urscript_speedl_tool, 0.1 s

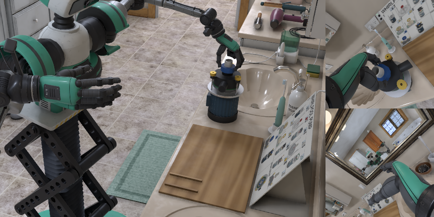R -127 492 963, 74 4 67, 67 -6 -74, 96, tips 15 -12 123, 21 106 124, 4 106 125, -13 107 122, -28 104 102. L 301 833 1757, -1 100 1, -96 -1 28, 52, tips 15 -15 124, 24 -81 125, 6 -82 125, -10 -40 61, -21 -40 55. Base. Camera 1077, 2 51 86, 100 -4 0

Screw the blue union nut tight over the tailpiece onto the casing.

speedl(in_tool([0.000, 0.000, 0.000, 0.00, 0.00, 0.00]), a=5) # right
rq_move(0) # right
set_thumb([0.000, 0.000, 0.000]) # right
set_index([0.000, 0.000, 0.000]) # right
set_middle([0.000, 0.000, 0.000]) # right
set_ring([0.000, 0.000, 0.000]) # right
set_little([0.000, 0.000, 0.000]) # right
speedl(in_tool([0.000, 0.000, 0.000, 0.01, -0.01, 1.58]), a=5) # left
rq_move(155) # left
set_thumb([0.000, 0.000, 0.000]) # left
set_index([0.000, 0.000, 0.000]) # left
set_middle([0.000, 0.000, 0.000]) # left
set_ring([0.001, -0.004, -0.015]) # left
set_little([0.000, 0.000, 0.000]) # left
set_base([0.000, 0.000, 0.00])
